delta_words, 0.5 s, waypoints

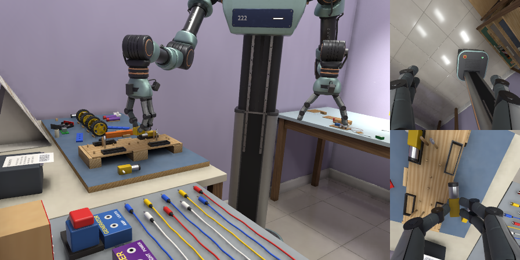R -162 244 906, 0 100 0, 81 0 -58, 14, tips 0 -17 145, 12 14 147, -12 14 147. L 464 232 1055, 0 100 0, -96 0 27, 126, tips 0 75 145, 12 -74 147, -12 -74 147. Base. Camera 379, 1 27 96, 100 -4 0

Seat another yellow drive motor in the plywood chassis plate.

R left 117 down 5 away 43 cw 17 close 13t500515494i500489496m500489496 L right 0 tipaway 0 B500500500
